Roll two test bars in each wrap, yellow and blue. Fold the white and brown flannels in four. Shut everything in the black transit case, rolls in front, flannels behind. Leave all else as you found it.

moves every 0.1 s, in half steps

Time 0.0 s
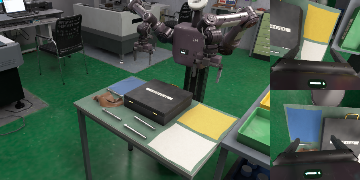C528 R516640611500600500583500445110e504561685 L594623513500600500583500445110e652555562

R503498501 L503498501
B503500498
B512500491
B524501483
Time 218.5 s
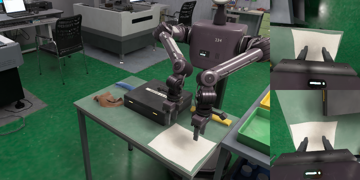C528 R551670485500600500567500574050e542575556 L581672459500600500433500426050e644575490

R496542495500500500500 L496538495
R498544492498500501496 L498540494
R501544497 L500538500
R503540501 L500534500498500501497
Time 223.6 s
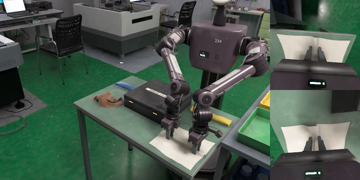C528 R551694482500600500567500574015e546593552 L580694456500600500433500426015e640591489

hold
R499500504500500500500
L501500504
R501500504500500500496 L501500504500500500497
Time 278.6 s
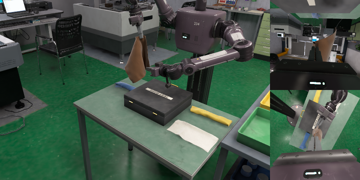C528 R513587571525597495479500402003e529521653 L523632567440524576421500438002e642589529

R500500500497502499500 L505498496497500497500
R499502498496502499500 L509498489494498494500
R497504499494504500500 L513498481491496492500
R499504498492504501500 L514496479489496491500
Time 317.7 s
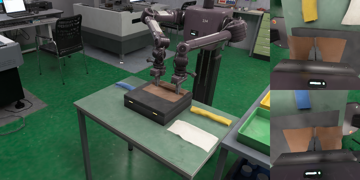C528 R541671585500600500566500575002e526572652 L571671560500600500433500426002e639572556

R497494497 L494494496
R494496494 L494496494
R488498489 L491496490
R485498486 L487498485
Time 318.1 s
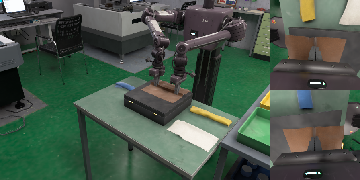C528 R539670583500600500566500575002e527572651 L569670558500600500433500426002e638572556

R484498482 L484498482e476496512
R483498480 L483498480e475498512
R483498480 L481496481
R481498481 L481498481
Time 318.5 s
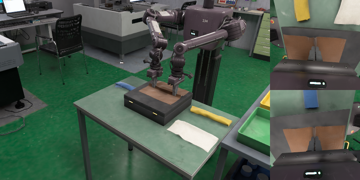C528 R535670579500600500566500575002e530573648 L565670553500600500433500426002e634572558

R482498483 L482498483
R482498483 L484498482
R487498485 L486498483
R490498489 L487498487
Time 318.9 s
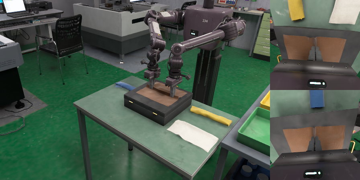C528 R531670574500600500567500575002e533574645 L561670549500600500433500426002e630573560

R493498492 L491498492
R494498496 L496498495
hold
hold
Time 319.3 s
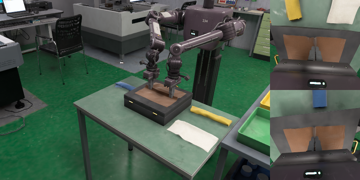C528 R530670573500600500566500575002e534574643 L560670547500600500433500426002e628573561

hold
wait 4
R501492504 L501490502
R501484504 L501482502498500501500
R501476502499502503500 L500478500
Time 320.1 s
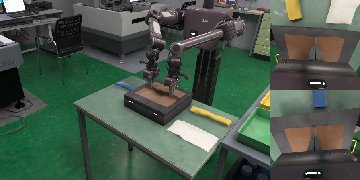C528 R530668573500600500567500575002e534573644 L559668547500600499433499426002e629572561

R498474501 L499476498498500501500
R496472499499500503500 L497472499499500503500
R495472497 L497472499499500503500
R497472497496500501500 L497472497497500503500
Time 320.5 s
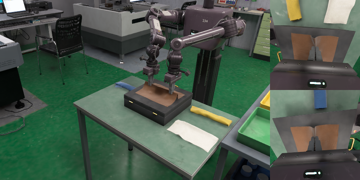C528 R529662572498600499567502574002e534570644 L559662546498600498433498426002e630570561

R497472497 L496472495
R494472496497500503500 L496472495498498501500
R494472494 L494472494496500501500
R491470492497500503500 L491470490497500503500
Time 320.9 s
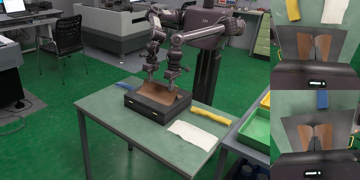C528 R527656570497600496567505574002e534568645 L557656544497600496433495426002e630567562

R488470489497500503500 L489468487497500503500
R486470488497500503500e519486488 L487468485495500504500
R487468485495500504500 L485468486495500504500
R487466485495500504500 L485468486497500503500
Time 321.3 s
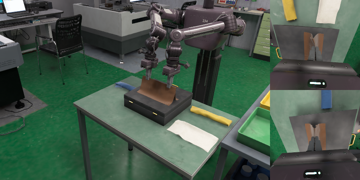C528 R524650566494600493566509574002e536564644 L553650540494600494433491426002e629564563

R485468486497500503500 L486468483495500504500
R486472488497500503500 L486472483495500504500
R489474487495500504500 L487474485497500503500
R490478489 L489478487497500503500
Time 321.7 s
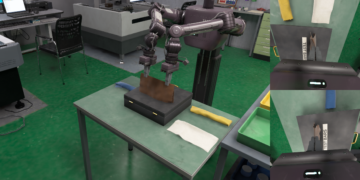C528 R521644562492599491566512574002e539562643 L550644536492599491434488426002e626562565

R491482492497500503500 L491480490497500503500
R494486496 L494486496
R497490499 L497490497
R499496503 L500496500498500501500
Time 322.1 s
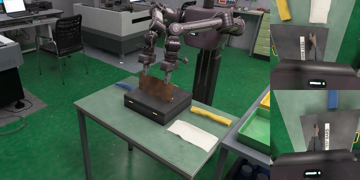C528 R519641561491599490566514574002e540561642 L548641534491599490434486426002e625561567

hold
hold
hold
hold
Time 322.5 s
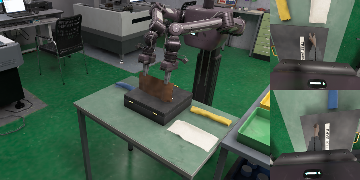C528 R519641561491599490566514574002e540561641 L548641535491599489434486427002e625561566

hold
L503498503
hold
hold
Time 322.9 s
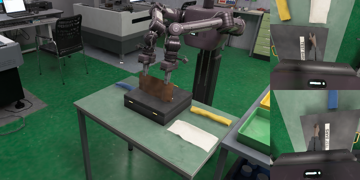C528 R519641561491599490566514574002e540561642 L548641535491599489434486427002e625561566

L503498503
hold
hold
hold
hold
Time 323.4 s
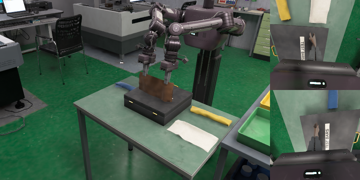C528 R519641561491599490566514574002e540561642 L549641535491599489434486427002e625561566

hold
hold
R504502507499500503500 L506504506
R507508510 L509508510499500503500e507498496
R511512513497500503500 L512512511497500503500
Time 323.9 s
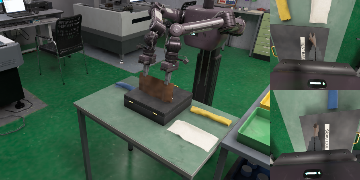C528 R519642561490599489566515574002e539561643 L549642535490599489434485427002e627560565

R511514515497500503500 L513512515497500503500
R512514517495500504500 L514516517497500503500
R514516517495500504500 L514516517496500506500
R516516518495500504500 L514516517496500506500
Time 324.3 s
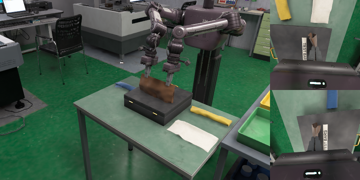C528 R522646565487598486565519573002e534561647 L552646538487598486434480427002e632561562

R517516520493500504500 L516514518496500506500
R517514520494500506500 L517516522494500506500
R517514522494500506500 L518516524492500507500
R520516523492500507500 L520516523492500507500
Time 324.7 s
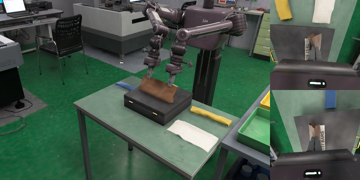C528 R526650569482597481564526572002e529561652 L556650543482596481435474428002e639561558

R521518525490500507500 L522516522492500507500
R521518525492500507500 L522518522492500507500
R520518523492500507500 L520518523492500509500
R520518523490500507500 L520520523490500509500
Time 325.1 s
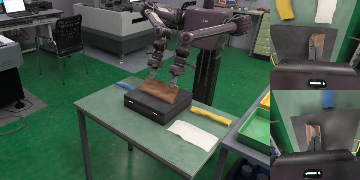C528 R530654574477594474563535570002e525562657 L560654547476594475437465430002e645563556

R518520524490500509500 L520520523490500507500
R520520523490500509500e497502503 L521520525490500507500
R521520525490500509500 L521520525490500509500
R521520525490500509500 L520520523490500509500
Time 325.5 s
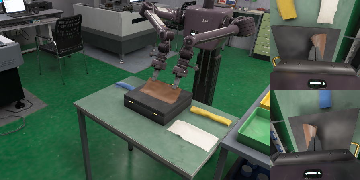C528 R535659578471590467560544567002e523563659 L564659552470590468440456433002e649565554

R520520523490500507500 L522520522490500509500
R519518521490500507500 L519518521490500507500e501508497
R517518522492500507500 L517516522492500507500e500502500
R517516522494500506500 L517516522492500507500e497510499
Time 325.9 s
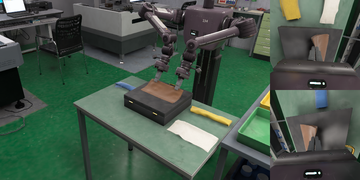C528 R539663583466586462557551564002e522565660 L568663557465586462443448436002e650566553

R517514522494500506500 L519514521492500507500e501512497
R519514521492500507500 L519514521494500506500
R519514521494500506500 L519514519494500506500
R517512520494500506500 L517512520494500506500
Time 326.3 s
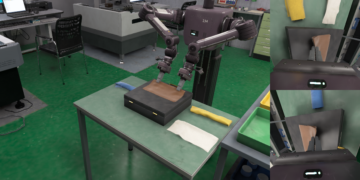C528 R543667587462582457555557561002e523567658 L572667561461582457445442439002e650569553

R514510518496500506500 L514510518495500504500
R511508513497500503500 L511508513497500503500
R507504508497500503500 L507504508
R504502505 L504502505498500501500
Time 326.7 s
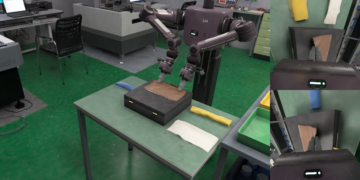C528 R544668589460580455553560559002e523569657 L574668563460580456447440440002e650570552

R503500503500500500500
L501498502
hold
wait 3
R500498500 L498498501
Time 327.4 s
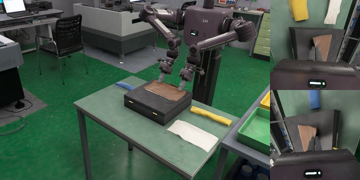C528 R545668589460580455553560560002e523569657 L574668563460580455446440441002e650571552

hold
hold
hold
R501498504500500500510 L501496504500500500510
R501496504502500499512 L501496504502500499512
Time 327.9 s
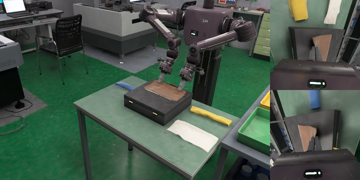C528 R544668589460580456553560560002e523569657 L574668563460580456446440440002e650570552

R503496503503500497500 L503496503503500497500
R503498503503500497513 L503496503503500497513
R504498505504500494500 L504498505504500494500
R505500509508500493500 L507500508508500493500
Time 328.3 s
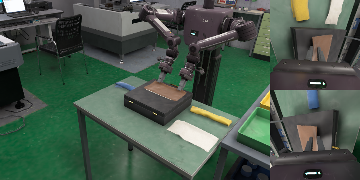C528 R545668590463583459556556562015e523568658 L575668564463583459444444438015e650570552

R507500510510500493500 L507500510510500493500
R510500511510500491500e499496503 L510500511510500491500
R513500513511500488500e497496505 L511502513511500488500
R513502515513500487500e497498505 L511502515513500487500
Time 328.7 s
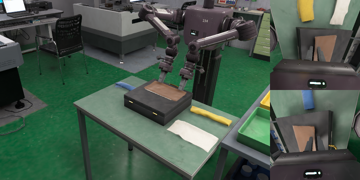C528 R547669592470589466559546566015e522567659 L577669566469589466440454434015e651569552

R511502515513500489500 L513502515513500489500
R511500515511500490500 L513500515511500490500
R513498515511500490500 L513498515511500490500
R513498515511500490500 L511498515511500490500
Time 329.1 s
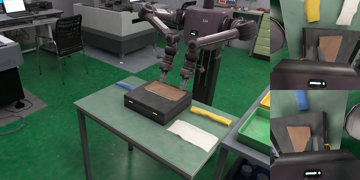C528 R550669595477594474562534570015e522567660 L579669569477594475437466430015e651569552

R513498515511500490500 L513498515511500490500
R514498517511500490500 L514498517510500491500e496496501
R511496513510500491500 L511496513510500491500e494494502
R507494510508500491503 L507494510508500491503e494494502
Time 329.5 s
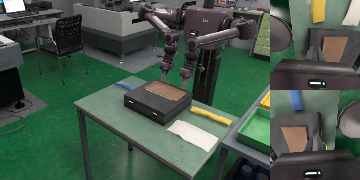C528 R552668598484597482565524572015e521567660 L582668571484597482435476428015e651568553

R506486506506502494500 L504486507506500494500
R503476503504506494506 L504478507506500494508
R501466502504510494500 L506468504506500494500
R501462502503512495510 L504464505505500496500
